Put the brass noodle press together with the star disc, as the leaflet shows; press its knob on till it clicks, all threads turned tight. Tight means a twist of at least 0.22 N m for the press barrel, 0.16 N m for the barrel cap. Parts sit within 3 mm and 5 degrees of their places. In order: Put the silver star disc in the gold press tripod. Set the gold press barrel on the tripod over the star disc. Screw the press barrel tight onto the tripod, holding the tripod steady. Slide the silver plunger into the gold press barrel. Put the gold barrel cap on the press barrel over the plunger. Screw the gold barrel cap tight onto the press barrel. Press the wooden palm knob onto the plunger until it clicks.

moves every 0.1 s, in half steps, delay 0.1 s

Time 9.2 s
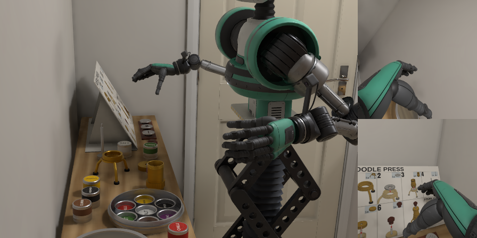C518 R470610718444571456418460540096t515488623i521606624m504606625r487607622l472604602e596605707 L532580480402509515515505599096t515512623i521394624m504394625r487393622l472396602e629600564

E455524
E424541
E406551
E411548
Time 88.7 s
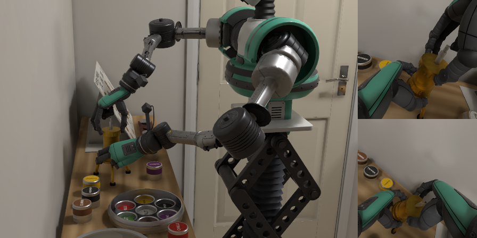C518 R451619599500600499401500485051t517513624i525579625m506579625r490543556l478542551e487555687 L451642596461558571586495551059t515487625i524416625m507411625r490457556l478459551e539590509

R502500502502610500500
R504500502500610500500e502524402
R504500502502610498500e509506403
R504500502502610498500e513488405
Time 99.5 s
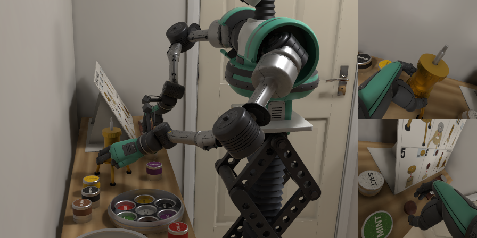C518 R480648665500600500439500579047t515516624i524578626m506578626r490540566l479539559e504563720 L452642596461558571586496551059t515488624i524417626m506412625r490457556l478459551e539590509

R500516500t500504501i500494500m500494500
R500510500t500505500i500493499
R500504500500498500500t500505500i500493500m500494500
Rt500505500i500494500m500494500
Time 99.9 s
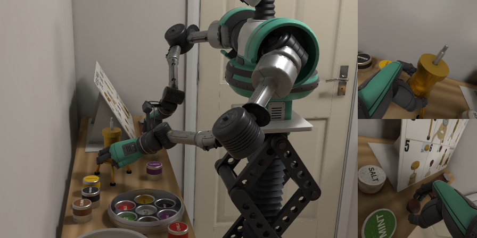C518 R480652665500600500439500579038t515519625i524572626m506573626r490540566l479539559e503564718 L452642596461558571586496551059t515488624i524417626m506412625r490457556l478459551e539590509

R500498500500498500500t500499500i499500500m500494500
Rt500502499i500498499m500499499
R500498500500498500500t501516497i499492498m500495498r500500498l500501499
R500496500500496500500t502529492i499486496m500490495r500500497l500500498
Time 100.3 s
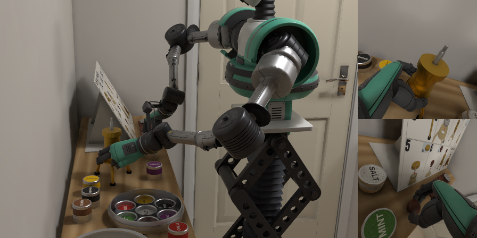C518 R480652665500600500438500579033t515520625i524569625m506568625r490540566l479539559e504564719 L452642596461558571586496551059t515488624i524417626m506412625r490457556l478459551e539590509

R500490500500494500500i498486496m500488495r500500497l501500497
R500482500500490500500t503526492i498485496r500500497l501501497
R500474498500482500500t503527492m499488496r500500497 Lt502467493
R500470498500476500500i497484496r500500497l500500498
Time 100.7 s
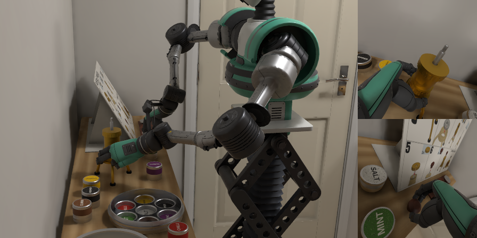C518 R480650665500600500435500576030t515523624i524568625m507568625r490540563l479539556e504563720 L452642596461558571586496551059t515488624i524417626m506412625r490457556l478459551e539590509

R500480500500482500500m499487495r500500497l500500498
Rt504528491l500500498
R500498500t504529490i498483495r500501497l500501498
Rt504530490m500487495l500501498
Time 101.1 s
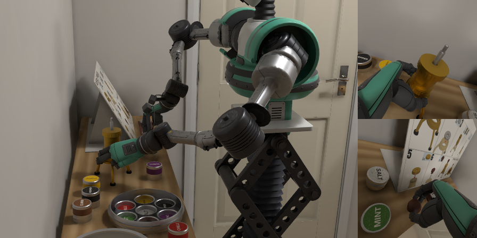C518 R480646665500600500426500568030t515523624i524568626m505567625r490540559l479540553e507560723 L452642596461558571586496551059t515488624i524417626m506412625r490457556l478459551e539590509

R500496498500498500500t503530490
R496486494500492500500t503531489i497482494m500486494r499501499l500501499
R493472486500484500500t503532489
R484454465500476500500i497481494r500501499e492474494
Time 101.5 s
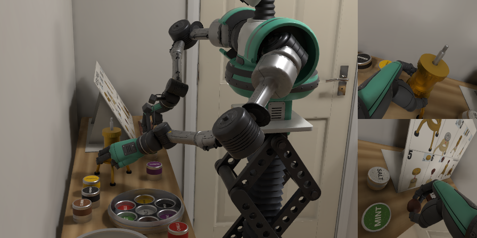C518 R480645664500600500425500566030t515523624i524568626m505567625r490541557l478541551e507560723 L452642596461558571586496551059t515488624i524417626m506412625r490457556l478459551e539590509

R477440443500472500500t504533488m500485494r500501499e479468481
R470432426500468500500t504534488i498480494e470466472
R467432420500468500500t504534487r500501499e468470464
R465434418500468500500t504535487i498480493e468468462
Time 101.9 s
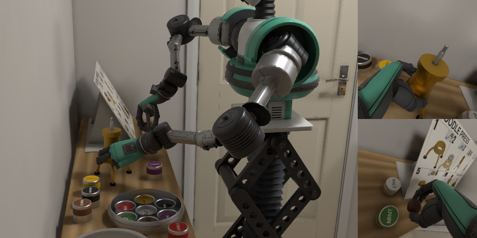C518 R475632652500600500412500548029t515523624i524568626m506567625r490542556l478542551e502553718 L452642596461558571586496551059t515488624i524417626m506412625r490457556l478459551e539590509

R465434418500468500500e470466460
R465434418500468500500e471464456
R465436416500468500500
R463436414498468500500
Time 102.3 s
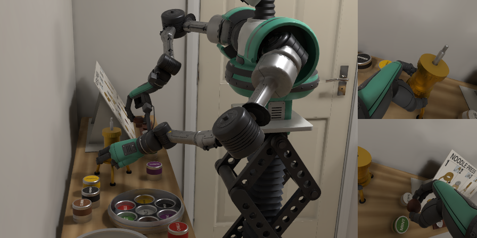C518 R468620638500600500405500530029t515523624i525568626m506567625r490543556l478542551e497547711 L452642596461558571586496551059t515488624i524417626m506412625r490457556l478459551e539590509

R463438414498468500500
R465440414498468500500
R465442414500468500500e481474447
R463446414500468500500e483474445
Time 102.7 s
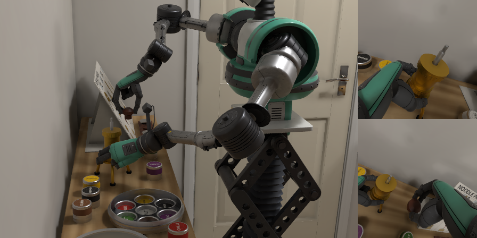C518 R461608620500600500400500507029t515523624i525568626m506567625r490543556l478542551e493542702 L452642596461558571586496551059t515488624i524417626m506412625r490457556l478459551e539590509

R463450414498468500500e485480445
R467468422498468500500e487492455
R472484435498470502500e490500465
R482504461498474502500
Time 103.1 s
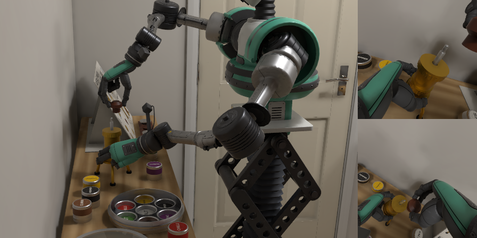C518 R454598602501600500401501485029t515523624i525568626m506567625r490543556l478542551e489538691 L452642596461558571586495551059t515488624i524417626m506412625r490457556l478459551e539590509

R493516484498478500500
R500516500500488500500
hold
Rt505535487i496479493
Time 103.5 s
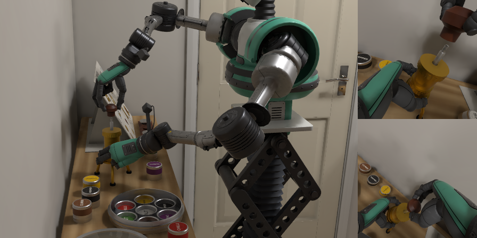C518 R452600597500600500405500470029t515523624i525568626m506567625r490543556l478542551e489540689 L452642596461558571586496551059t515488624i524417626m506412625r490457556l478459551e539590509

hold
R500500500498500500500
R498500504496500500500
R498502506494500498500
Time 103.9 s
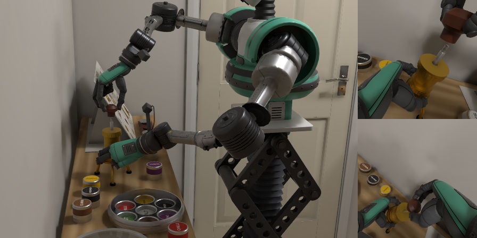C518 R452600597500600500405500470029t515523624i524568626m506567625r490543556l478542551e489540689 L452642596461558571586496551059t515488624i524417626m506412625r490457556l478459551e539590509

R499502510494500498500
R499502510494500498500
hold
hold
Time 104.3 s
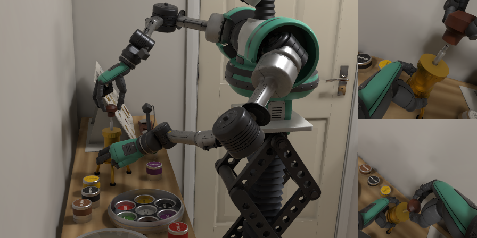C518 R451600599501600496405499470029t515523624i524568626m506567625r490543556l478542551e489541692 L452642596461558571586496551059t515488624i524417626m506412625r490457556l478459551e539590509

hold
R500504500500500498500
R500508500
R500510500
R500510498
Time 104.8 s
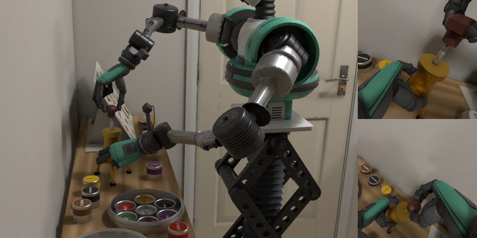C518 R451601599502600495405500470029t515523624i524568626m506567625r490543556l478542551e489542693 L452642596461558571586496551059t515488624i524417626m506412625r490457556l478459551e539590509

R500512500
R500512500
hold
Rm500486495
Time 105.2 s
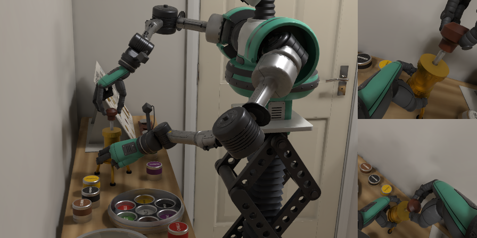C518 R451603599502600495405500470029t515523624i524568626m506567625r490543556l478542551e489543693 L452642596461558571586496551059t515488624i524417626m506412625r490457556l478459551e539590509

hold
hold
R500504500
R500508500
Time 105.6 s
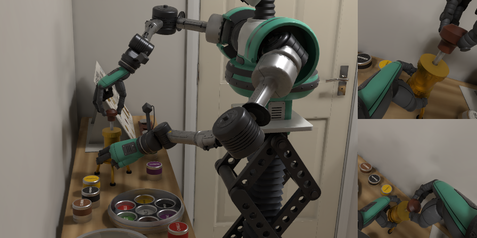C518 R451604599502600495405500470029t515523624i524568626m506567625r490543556l478542551e489543693 L452642596461558571586496551059t515488624i524417626m506412625r490457556l478459551e539590509

R502512500
R500514500
R500518500 Lt501467492i498515498m501517497
R500522500500500498500
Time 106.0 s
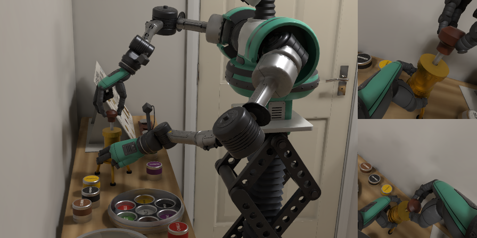C518 R451605599501600495405499470029t515523624i524568626m506567625r490543556l478542551e489544693 L452642596461558571586496551059t515488624i524417626m506412625r490457556l478459551e539590509

R500524500
R498522500t503535487i497481494m500484494
R498514500
R498504498e500496500
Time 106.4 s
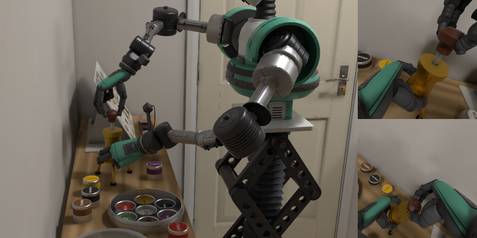C518 R452605599501600494405499470029t515523624i524567625m506567625r490543556l478542551e489544693 L452642597461558571586495551059t515488624i523417626m507412625r490457556l478459551e539590509

R498496498e500490498
R500488498
R500484498
R500484500
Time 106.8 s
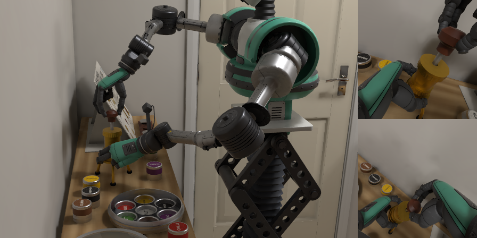C518 R451604599502600495405500470029t515523624i524568626m506567625r490543556l478542551e489543693 L452642596461558571586495551059t515488624i523417626m507412625r490457556l478459551e539590509

R500490500
hold
hold
hold
R502504500
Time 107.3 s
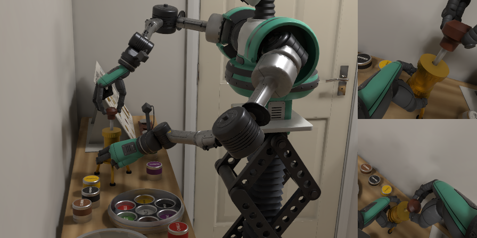C518 R451602599502600494405500470029t515523624i524568626m506567625r490543556l478542551e489542693 L451642596461558571586495551059t515488624i524417625m507412625r490457556l478459551e539590509

R502510500
R502516500
R500514500t503527492i498486496m499488495 Lt501475496i499511499m500513498
R500510502t501510498i499495499m500496499 Lt500491500i500504500m500504500
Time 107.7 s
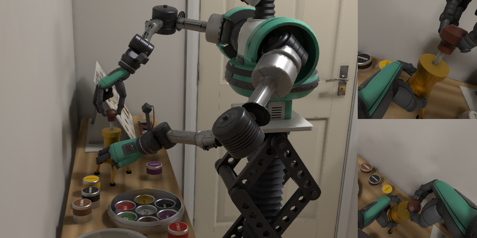C518 R451604599502600494405500470029t515523624i524568626m506567625r490543556l478542551e489543693 L451642596461558571586495551059t515488624i524417625m507412625r490457556l478459551e539590509

R502508502t500499500i500501500m500501500 L502498500t500501500i500499500m500499500
Rt500499500i500502500 Lt500501500m500499500
Rt500499500i500502500m500502500 Lt500502500i500499500m500499500
Rt500499500i500502500m500502500 Lt500502500i500498500m500498500
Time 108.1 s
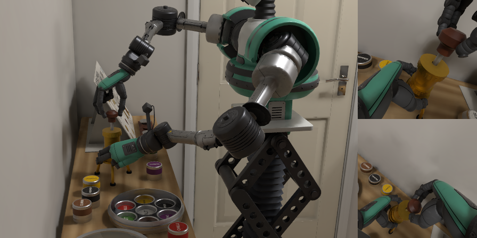C518 R452606599502600494405500470033t514520625i525570626m506568625r490543556l478542551e489544693 L452642596461558571586495551063t515490624i524415626m507410625r490457556l478459551e539590509

R500500500t500496500i500505500m500506500r500499501l500499501 Lt500506499i500494500m500495500r500501501l500501501
Rt501491500i499510500m500511500r500497503l500500503 Lt500513499i500490500m500490500r500501502l501502503
Rt501491500i499510500m500511500r500498506l500499503 Lt500511500r500502506l501502505
Rt500495500r500499504l501498506 Lt500506500i500496500m500497500r500501504
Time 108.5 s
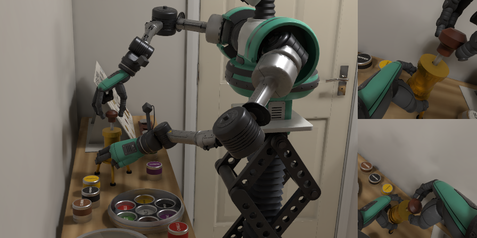C518 R451606599502600494405500470044t515516625i524576626m506575625r490541557l478541552e489544693 L452642596461558571586495551076t515497624i524409626m507404625r490458557l478460552e539590509

Rr500500503 Lm500502500r500503504
R500498500r500500502l500500503 L500500498t500499500m500504500r500502504l500500502
R500488500r500500502l500500502 L504496494m500504500
R500474502r500500502 L507490488l500500502
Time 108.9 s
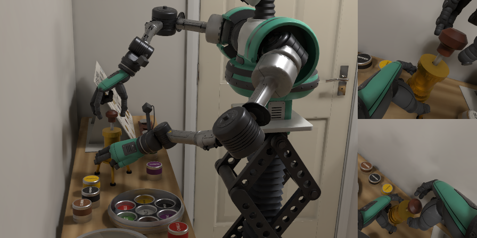C518 R451606599502600495405500470056t515511625i524582626m506582625r490540563l478540558e489544693 L452642596461558571586495551084t515502624i524404626m507403625r491461564l479461557e539589509

R498454508496500506500r500500502 L515478477r500499501l500500502
R497442516491500515500r500500502e516474533 L520468463r500499501
R492446535485500523500r500500502e525482557 L525460452
R487458551480502529500 L529456446e542454458
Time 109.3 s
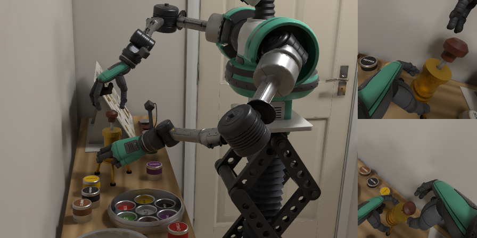C518 R451598600497600492405495470056t515511625i524582626m506582625r490540565l478539559e491541696 L454638591461558571586495551083t515502624i524404626m507405625r491460565l478461559e542587505

R481464559478502531500 L527454448e544448461
R480472563478500533500 L526462456
R480484565478500533500 L520476469
R478484565476502533500 L511482479
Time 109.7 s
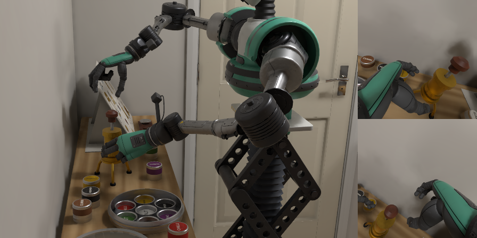C518 R446590611476594477408470473056t515511625i524582626m506582625r490540566l478539559e498542712 L460630581461558571586495551083t515502624i524404626m507405625r491460566l478461559e551578497

R476486563478502531500 L503490490
R476490563478500531500
R479498557480500529500
R485506547483500525500
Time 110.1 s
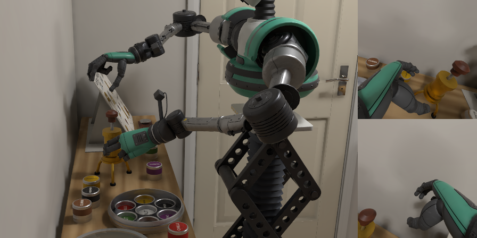C518 R441586623455582463418446480056t515511625i524582626m506582625r490540566l478539559e510551726 L461627578461558571586495551083t515502624i524404626m507405625r491460566l478461559e554575495

R492512529489500519500
R495514512493500510500
R498510502496502504500
hold
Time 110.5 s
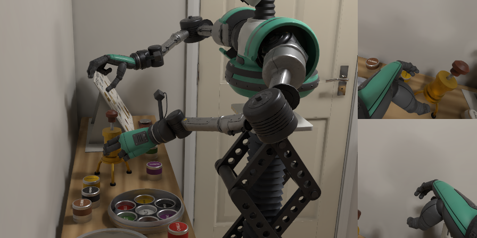C518 R438588630445571456426434486056t515511625i524582626m506582625r490540566l478539559e517557732 L461627578461558571586496551083t515502624i524404626m507405625r491460566l478461559e554575495

L502500500
hold
hold
hold
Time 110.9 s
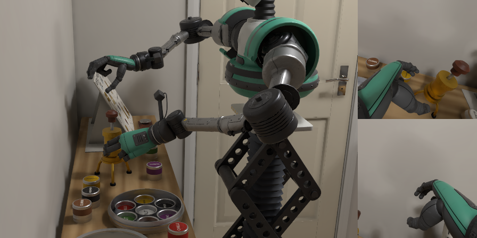C518 R438588630444571457426434487056t515511625i524582626m506582625r490540566l478539559e516557731 L462627578461558571586496551083t515502624i524404626m507405625r491460566l478461559e554575495

hold
R500500500
hold
hold
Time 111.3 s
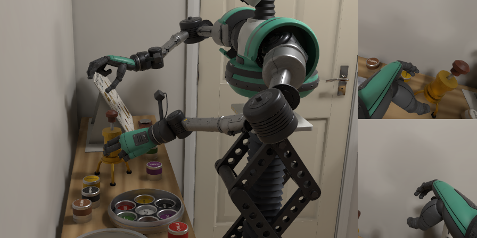C518 R438588630444571457426434487056t515511625i524582626m506582625r490540566l478539559e516557731 L462627578461558571586495551083t515502624i524404626m507405625r491460566l478461559e554575495

hold
hold
hold
hold
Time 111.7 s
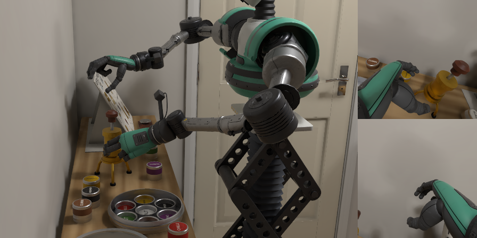C518 R438588630444571457426434487056t515511625i524582626m506582625r490540566l478539559e516557731 L462627578461558571586496551083t515502624i524404626m507405625r491460566l478461559e554575495

done
